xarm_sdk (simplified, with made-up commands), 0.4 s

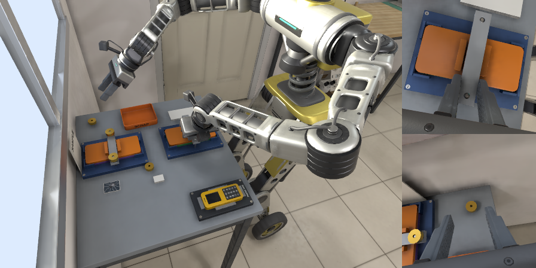R 634 -201 125, 70 -3 -71, -4 -100 0, 45. L 401 37 60, -4 -44 -90, -100 9 0, 23. Base. Camera 643 547 650, -32 -62 -72, -91 41 6
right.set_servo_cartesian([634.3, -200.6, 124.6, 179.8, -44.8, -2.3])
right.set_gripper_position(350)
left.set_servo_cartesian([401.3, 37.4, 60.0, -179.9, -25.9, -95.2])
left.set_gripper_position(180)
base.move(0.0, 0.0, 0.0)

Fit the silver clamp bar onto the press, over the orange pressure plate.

right.set_servo_cartesian([634.2, -200.6, 124.7, 179.8, -44.8, -2.3])
left.set_servo_cartesian([401.3, 37.6, 49.2, -179.9, -26.0, -95.2])
left.set_gripper_position(0)
